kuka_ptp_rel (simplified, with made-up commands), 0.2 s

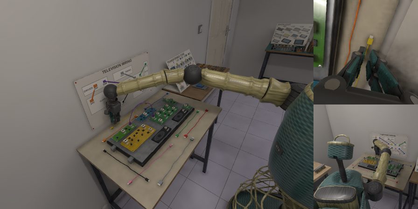R joints 100 16 64 41 107 76 -42, 1066 -206 58, 14 -7 -99, 89 -43 16, 14. Torso joints 518. Base. Camera 584 549 718, 20 -81 -55, -98 -20 -7

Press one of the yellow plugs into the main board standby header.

PTP_REL {A1 -0.13, A2 -0.06, A3 0.02, A4 -0.32, A5 0.01, A6 0.01, A7 -0.23}
